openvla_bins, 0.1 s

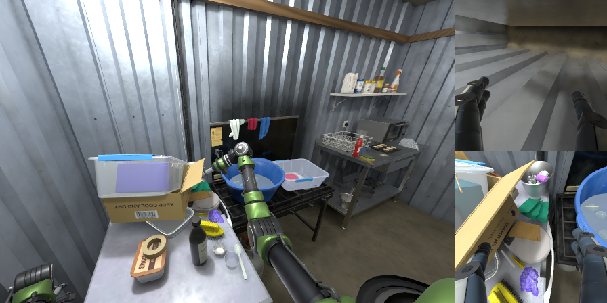R -79 123 852, -43 50 75, 82 -13 55, 126, tips 0 -75 146, 12 74 147, -12 74 147. L -668 614 607, -33 68 65, 32 73 -60, 126, tips 0 75 145, 12 -74 147, -12 -74 147. Camera 1518, 0 -92 -38

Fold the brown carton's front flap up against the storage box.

122 118 123 128 128 128 255 128 128 128 128 128 128 128 128 128 128 128 128 128 128 128 255 128 128 128 128 128 128 128 128 128
